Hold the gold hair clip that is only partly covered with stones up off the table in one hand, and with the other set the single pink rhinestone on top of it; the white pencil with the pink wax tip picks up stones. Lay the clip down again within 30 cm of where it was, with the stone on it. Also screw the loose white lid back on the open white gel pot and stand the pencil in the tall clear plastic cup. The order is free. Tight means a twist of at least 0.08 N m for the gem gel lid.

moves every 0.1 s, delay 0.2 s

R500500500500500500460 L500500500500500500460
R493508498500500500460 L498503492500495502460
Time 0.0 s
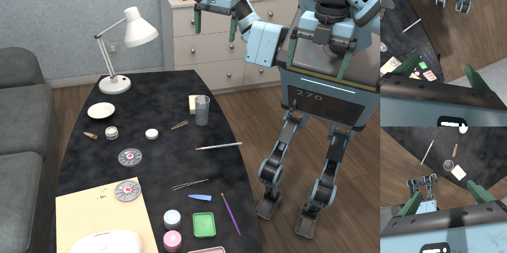C540 R521605488501600500414500551110e526574562 L576597417500600500587500450110e642578402

R483521494500501500466 L494507478499487505460
R473535490 L489516474500478509460
R466543488500501500500e478516495 L483527480501471513460
R464547488500502500500e478517493 L480536491502467514473
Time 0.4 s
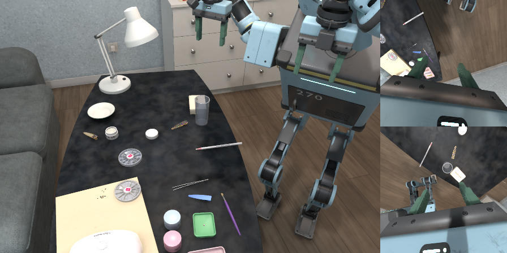C540 R516611487501600500414500551068e523576561 L574599411495600499592504462064e643579400

R463548488e478518492 L478541500503466515500e510518481
R462548488500501501500e478518490 L477543507505467515500e502530478
R462549488500501501500e479518488 L476544512507467516500e498532479
R462549488499502501500e480518487 L476546516509467517500
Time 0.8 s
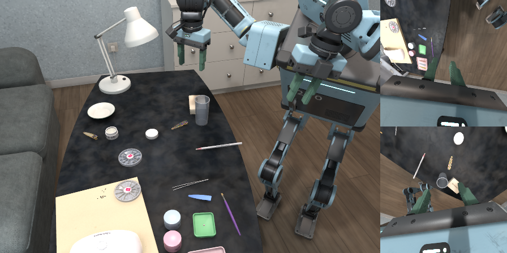C540 R500631482501600501415501553068e514583558 L565615408476597495596525509030e649585392

R462549488e480518485 L477548520511468517500
R463549488e481517482 L477548523513469517500
R463549488500501500500e482516480 L477548525514471516500
R464549489500502501500e483515478 L478548528515472516500
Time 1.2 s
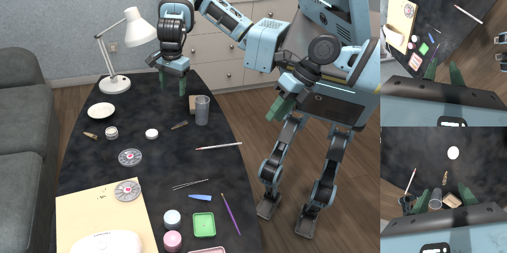C540 R484652477501600500416500555068e505591552 L555635415456589491573541555030e648597386

R467546490499502501500 L479546529516473516500e478528500
R473540492 L480546531517475516500
R479532493500501501500 L481546532517476516500
R488520495500501501500 L482543534517478516500
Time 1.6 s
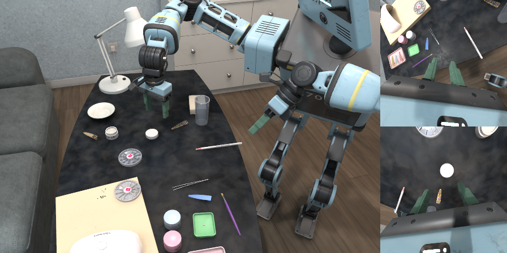C540 R470673472501600500418500557068e497597543 L546656427440579488534538586030e640606386

R495508498 L484542537517480516500e469544515
L487538537516483514500e472544518
L489535537515485513500e475547520
L492528532513488510500
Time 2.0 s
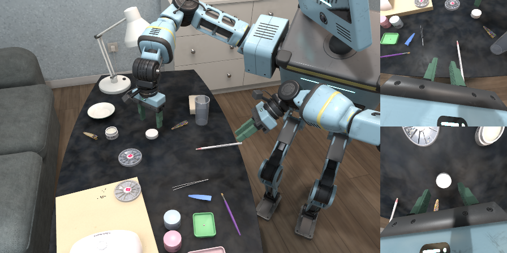C540 R465680471500600500418500557068e495600538 L538675442427567486498519598030e628624390

L496520527509492507500
L498512518505495505500
L499505507502498502500
L500501501
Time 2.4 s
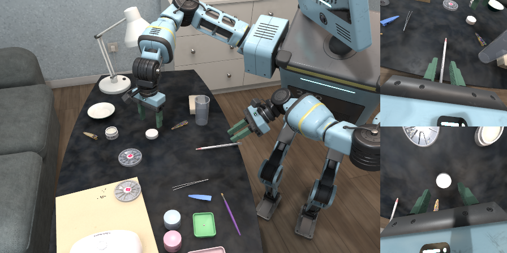C540 R465680471500600500418500557068e495601538 L536686456421559485482501598030e619642398

hold
hold
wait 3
R499517499500500500494
R498533499
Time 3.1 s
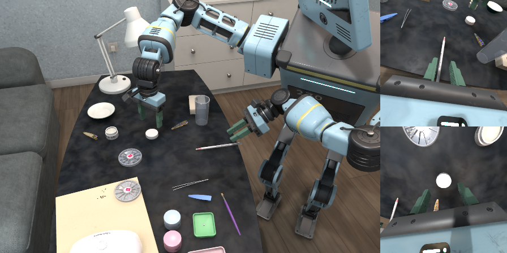C540 R465680471500600500418500557068e495601538 L536686457421559485481500598030e618644399

R497536500
R498527500
R500515500
hold
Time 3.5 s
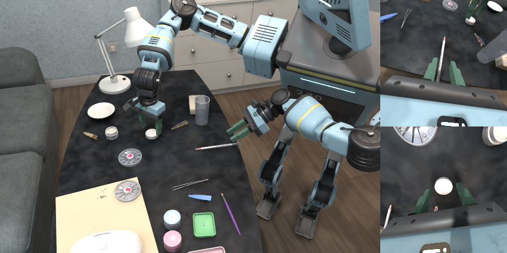C540 R465691470500600500418500557062e493604535 L536686457421559484481500598030e618644399

hold
R500500500500500500460
R500500500500500500460
R500500500500500500460
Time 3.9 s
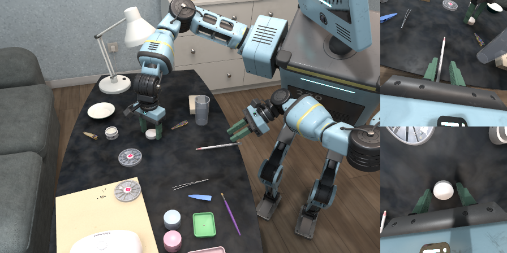C540 R465694470500600500418500557062e492605534 L536686457421559484481500598030e618644399

R500500500500500500490
R500500500500500500490
R500500500500500500490
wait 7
L500501500500500500496
L500504499
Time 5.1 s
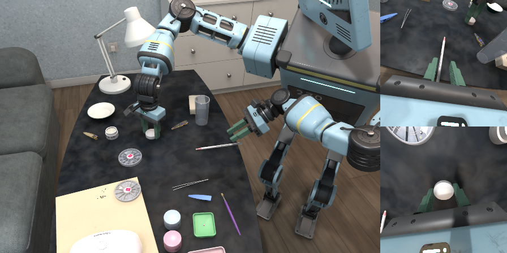C540 R465694470500600500418500557046e492605534 L536686457421559485481500598030e618644399

L499506498500499500500
L499506497
L499505498500499500500
L499505498
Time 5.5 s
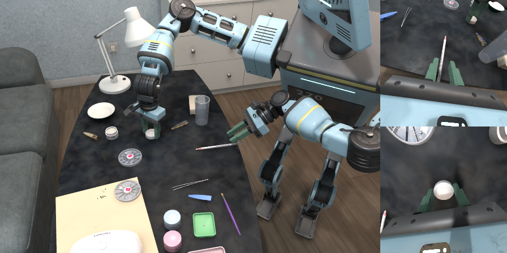C540 R465694470500600500418500557046e492605534 L535688456421559484480500598026e618645399

L499505498
L500506499
L500506500
L500505500
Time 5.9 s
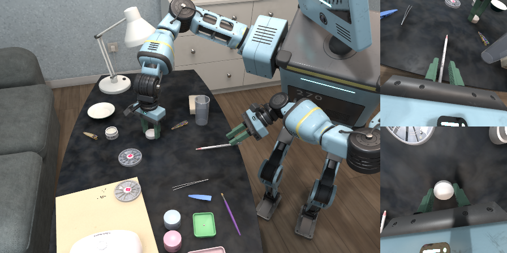C540 R465694470500600500418500557046e492605534 L535690455421559483480500598026e618646399

L500504500
L500503500e499499501
L500503500e499499501
L500503500e500500500
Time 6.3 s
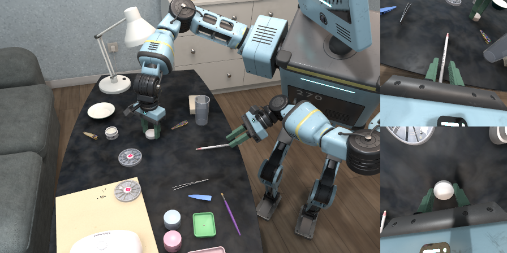C540 R465694470500600500418500557046e492605534 L535692455421559483480500598026e619648400

L500504500e500502500
L500504500e500502501
L500504500e500502501
L500504500
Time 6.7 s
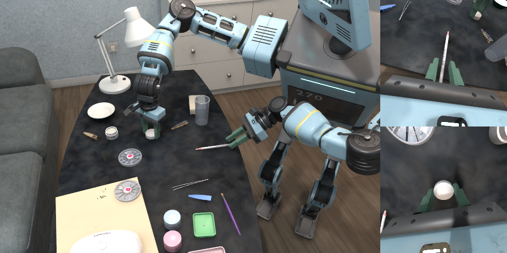C540 R465694470500600500418500557046e492605534 L535694455421559483480500598026e618648400

L500504500
L500500500
hold
hold
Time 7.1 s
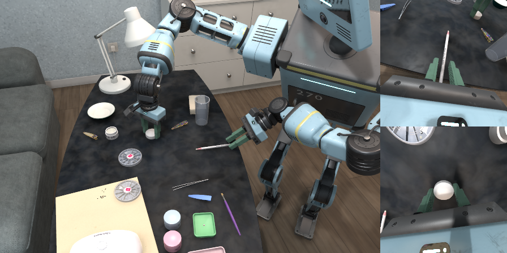C540 R465694470500600500418500557046e492605534 L535694455421558483480500598026e618649400

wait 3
L500500500500500500474
hold
L500501500
hold
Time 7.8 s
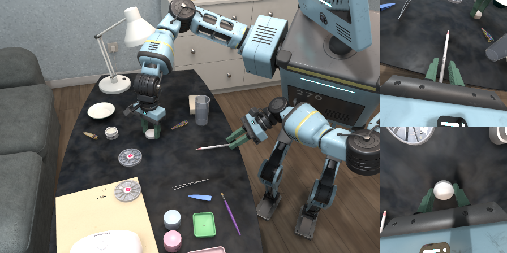C540 R465694470500600500418500557046e492605534 L535694455421559483480500598023e618648400

hold
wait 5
R499483500500501500500 L500485500501499500500
R494466499500503500500 L500468497503498500500
R476462498500509500500 L501458486512494498500e509482487
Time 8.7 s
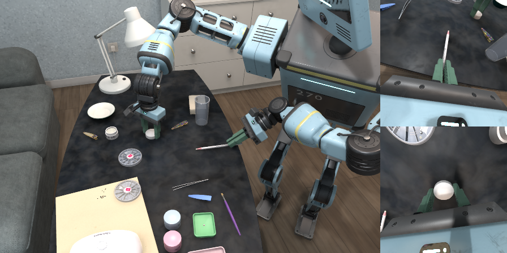C540 R465694470500600500418500557046e492605534 L535694455421559483480500598006e618648400

R457468498501515500500 L500458472521489495500e519486479
R446478497501518500500 L499465460526486494500e524494477
R443486496500519500500 L499473454527484494500e526499478
R448493497500517501500 L499480454524484494500
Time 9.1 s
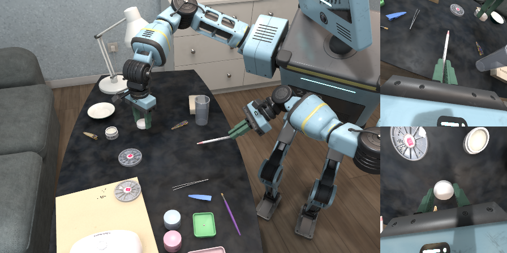C540 R455680470500600500426500567046e493601532 L535679449424564486470485594006e622643395

R453496498500514501500 L498484457521486494500
R459499499500513501500 L498487458520486493500
R465502499500513501500 L497488453521483492500
R472503499501512501500e498529468 L496488448523481490500
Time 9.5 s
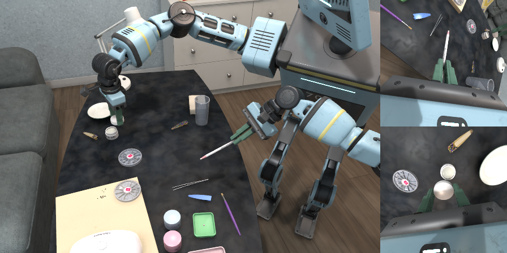C540 R433676468500600500444500583046e491605517 L535669430433574495448458574006e632643387

R483503500501507501500e499523482 L495490444523479489500
R494502501500503501500e498508495 L494492445522478488500
L491495449521477488500
R500499501 L489498456519478488500
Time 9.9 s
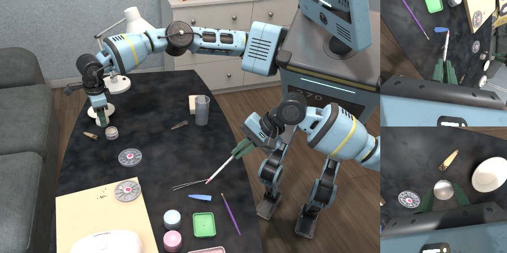C540 R422677467500600501458500591046e490616504 L533665409444583505426447541006e635642385

L487504469515482490500
L486506481510487492500
L492504492504493496500
L497501497
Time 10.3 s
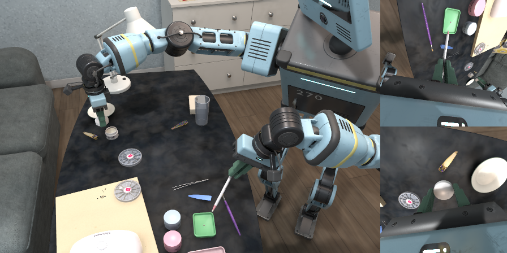C540 R422677467499600500458500591046e489615504 L529664390456589514410456500006e627636390

hold
L500501500500500500500
hold
hold
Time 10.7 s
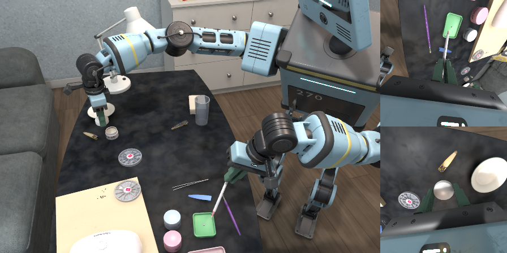C540 R422677467499600500458500591046e489615504 L527665388458590515409459493006e623635393

hold
hold
R508508500
R517516501
R517519501
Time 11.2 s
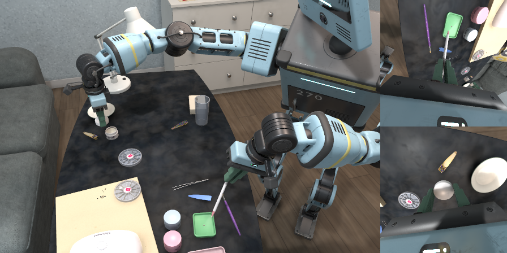C540 R422677467499600500459500591046e489615504 L527665388458590515409459493006e623635393

R512518501
R506515500 L500500499
R502510500
R500507500
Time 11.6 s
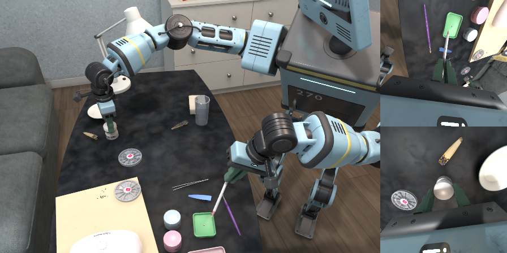C540 R428685468499600501459499591046e489612512 L527665388458590515409459493006e623635393

R500505500
R500504500
hold
hold
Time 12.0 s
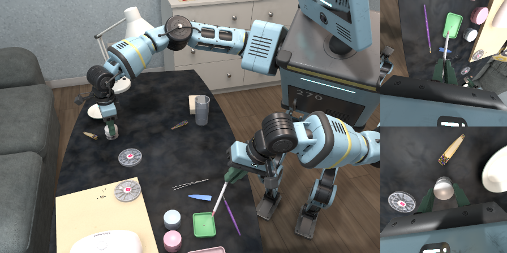C540 R428687468499600500459499591046e489613512 L527665388458590515409459493006e623635393

R500501500
R500499500
R500499501
R500500501
R500502501
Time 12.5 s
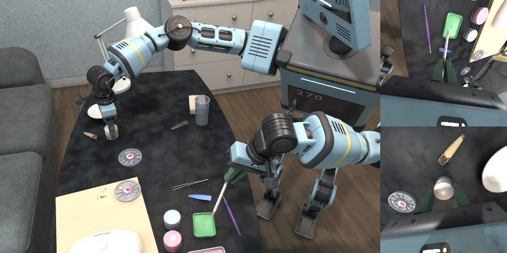C540 R428687468499600500459499591046e489613512 L527665388458590515409459493006e623635393

R499503500
R500503500
R500503500
R500503500500499499500
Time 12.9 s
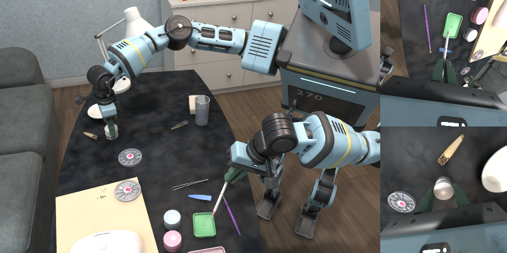C540 R428687468499600500459499591046e489613513 L527665388458590515409459493006e623635393

hold
hold
R500501500
R499498500
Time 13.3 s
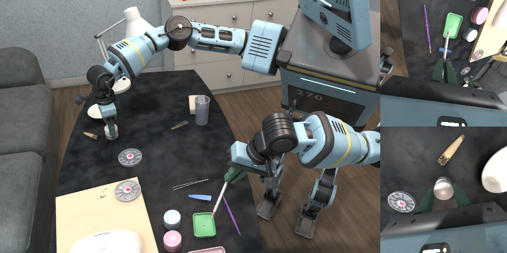C540 R428687468499600500458500591046e489614512 L527665388458590515409459493006e623635393

hold
hold
R500501500
R500503500
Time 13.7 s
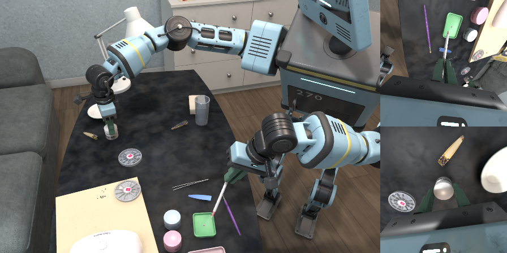C540 R428687468500600500458500591046e489614512 L527665388458590515409459493006e623635393

R500503500
R500503500
hold
hold
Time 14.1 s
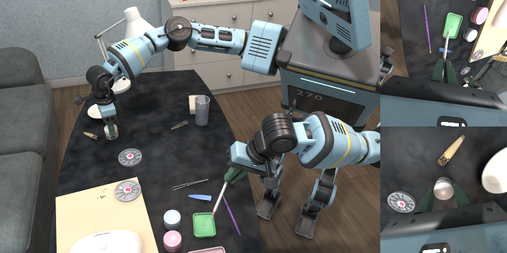C540 R428688468500600500458500591046e489614512 L527665388458590515409459493006e623635393

hold
R500501500500509500500
R500504500500525500500
R500507500500536501500
